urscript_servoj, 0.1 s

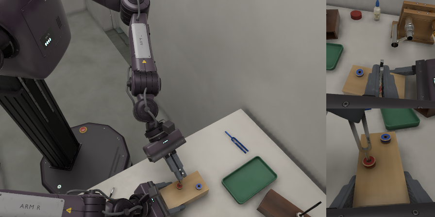R joints 37 73 -71 90 -7 14 -117, 564 -326 25, 66 50 -56, 60 -80 0, 70. L joints 76 -10 -100 64 -21 -29 -81, 574 -297 131, 58 -59 -56, -71 -70 1, 4. Torso joints 733. Camera 579 -592 821, -11 60 -79, 99 16 -1
servoj([0.6395, 1.2739, -1.2455, 1.5630, -0.1261, 0.2386, -2.0447]) # right
rq_move(93) # right
servoj([1.3281, -0.1724, -1.7501, 1.1166, -0.3677, -0.4991, -1.4061]) # left
rq_move(246) # left
set_torso([0.733])

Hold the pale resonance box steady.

servoj([0.6379, 1.2733, -1.2455, 1.5625, -0.1249, 0.2334, -2.0434]) # right
rq_move(28) # right
servoj([1.3301, -0.1705, -1.7474, 1.1209, -0.3740, -0.5017, -1.4045]) # left
rq_move(154) # left
